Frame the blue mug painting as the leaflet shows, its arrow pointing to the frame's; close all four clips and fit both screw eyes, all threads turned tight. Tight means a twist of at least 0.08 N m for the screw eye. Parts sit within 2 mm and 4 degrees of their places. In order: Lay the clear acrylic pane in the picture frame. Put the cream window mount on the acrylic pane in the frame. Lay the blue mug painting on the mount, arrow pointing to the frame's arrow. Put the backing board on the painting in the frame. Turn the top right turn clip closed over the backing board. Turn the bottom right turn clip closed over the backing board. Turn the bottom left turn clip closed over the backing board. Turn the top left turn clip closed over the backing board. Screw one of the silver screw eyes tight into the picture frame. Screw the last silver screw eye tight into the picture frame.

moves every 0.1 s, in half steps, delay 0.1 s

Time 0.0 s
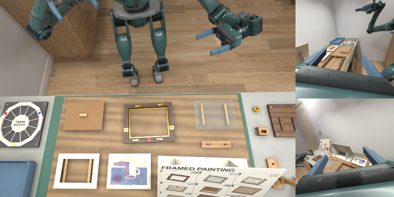C568 R443607364554507416417489446110e367662402 L551655365406507467471532590110e589693443

hold
R500494500 L500494500
R500480500e500480500 L500480500e500482500
R500464500e500464500 L500464500e500464500
R500454502e500454498 L500454500e500454500
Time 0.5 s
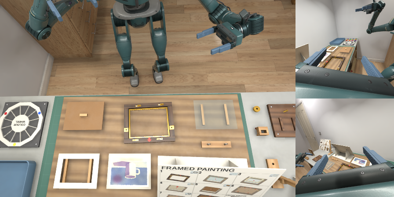C568 R443603364554507416417489446110e367658402 L551650365406507467471532590110e589689443

R500452500e502452496 L500452500e502454498
R500456498e502456498 L500456500e500458500
R500468500e498466506 L500468500e498462504
R500486502e496484506 L500486500e498480504
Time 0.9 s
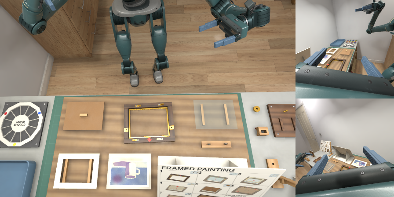C568 R443593364554507416417489446110e367648402 L551641365406507467471532590110e589680443

R500498500
hold
hold
hold
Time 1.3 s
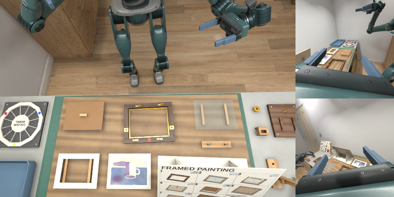C568 R443593364554507416417489446110e367648402 L551641365406507467471532590110e589679443

hold
B507501496
B521504488
B536507480
B547509474
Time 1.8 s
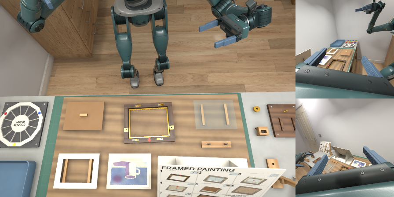C568 R442593360552506415415489448110e367648398 L550640359405507469473533591110e591679431

B554509470
B553509469
B548509472
B539507478
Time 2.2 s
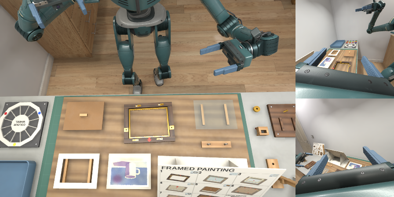C568 R438593341544507410411489456110e367648386 L546641330403507478482532593110e593679399

B524504486
hold
hold
hold
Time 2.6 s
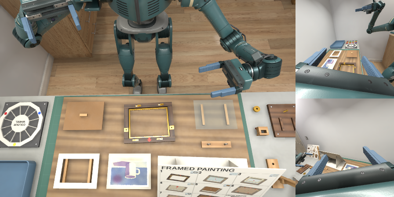C568 R436593333541507409410489459110e367648383 L544641318402507482485532593110e593679390

hold
hold
hold
hold
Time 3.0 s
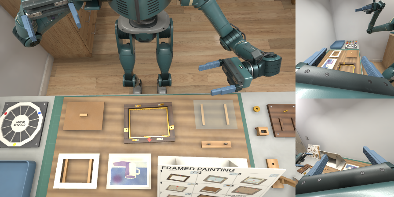C568 R436593334541507409410489459110e367648383 L544641319402507482485532593110e593679391

hold
hold
E509505
E529515
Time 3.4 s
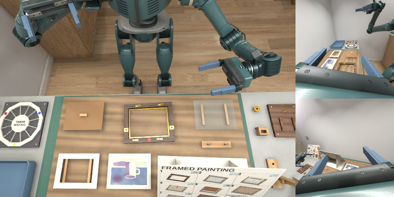C568 R436593334541507409410489459110e367648383 L544640319402507482485532593110e593679390

E548524
E552526
E537519
hold
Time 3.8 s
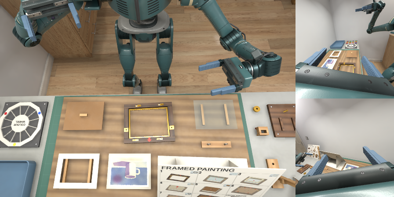C568 R436593334541507409410489459110e367648383 L544640319402507482485532593110e593679390

hold
hold
hold
hold
hold
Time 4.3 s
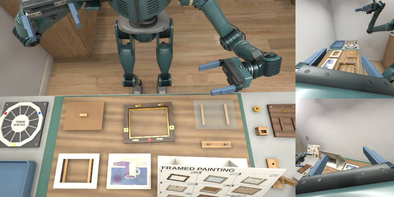C568 R436593334541507409410489459110e367648383 L544640319402507482485532593110e593679390

L506510500504498506500
L512524499509496515500
L524542500518492523500
L534558502526488532500
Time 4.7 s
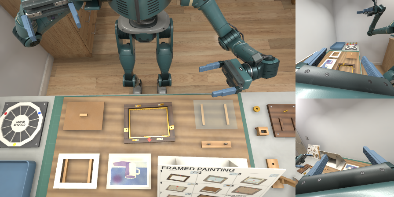C568 R436593334541507409410489459110e367648383 L547645319402499478479524595110e592684395

L544572507534486538500
L547580513537488541500
L549582515544488539500
L545578517546488535500
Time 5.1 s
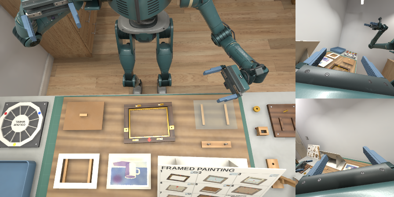C568 R436593334541507409410489459110e367648383 L557662322409479465467488594110e587693410

L541574519550488531500
L537568518550490527500
L531562516552488526500
L527558514552486526500
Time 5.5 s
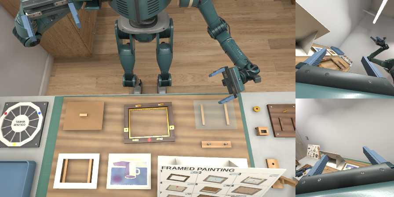C568 R436593334541507409410489459110e367648383 L565678325418477448466447577110e586696424

L521554511553486524500
L519552509553484524500
L518546507551482521500
L516544505551480521500e507486553
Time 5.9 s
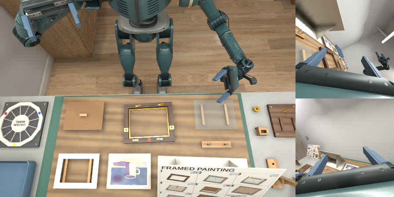C568 R436593334541507409410489459110e367648383 L570689328428488431471416545110e587694437

L514542505551476523500
L514544505549474523500
L514542507547472523500
L514538507544472525500
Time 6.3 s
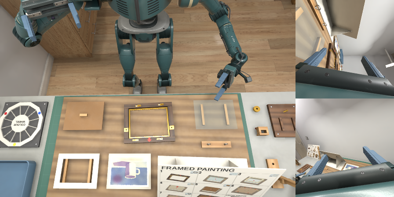C568 R436593334541507409410489459110e367648383 L573698329444505417481402506110e591689448

L514532507537472522500
L512528507529476518500
L508520505521482511500
L506512504514488507500
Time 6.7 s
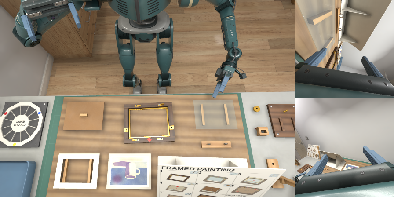C568 R436593334541507409410489459110e367648383 L575704330458519411496402481110e597680453

L504508502510492505500
L504508502506494504500
hold
hold
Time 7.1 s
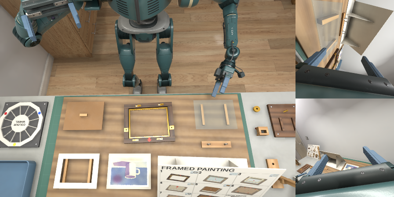C568 R436593334541507409410489459110e367648383 L576706331461522410500403476110e599678453

L500500500502500500500
hold
hold
L500514500
